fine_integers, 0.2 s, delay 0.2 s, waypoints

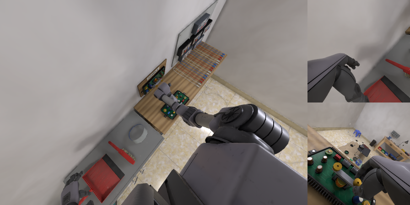R 298 -418 900, 0 -1 -100, -100 -9 0, 17, tips 14 30 124, 22 62 126, 5 61 125, -12 43 56, -28 40 51. L 345 373 1115, 6 7 -100, -98 17 -5, 96, tips 15 12 123, 26 -105 124, 5 -106 125, -16 -106 122, -40 -102 103. Base. Camera 197 -42 1805, 24 -27 -93, -75 -66 0
29828,-41778,89991,23189,-21160,96,1666,1387,2972,12404,2176,6181,12554,500,6095,12507,-1178,4303,5610,-2778,4034,5091,34468,37313,111459,-19717,23312,238,9600,1504,1199,12308,2592,-10543,12444,500,-10620,12530,-1612,-10636,12167,-3972,-10203,10318,0,0,0

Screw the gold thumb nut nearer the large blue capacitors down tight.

29843,-41937,90032,23832,-20441,67,339,1375,2972,12432,2178,6209,12462,500,6174,12519,-1170,4312,5612,-2736,3952,5086,34467,37260,111400,-19718,23314,237,9600,1500,1196,12309,2592,-10542,12444,500,-10618,12530,-1612,-10636,12167,-3972,-10202,10318,55,-45,-1
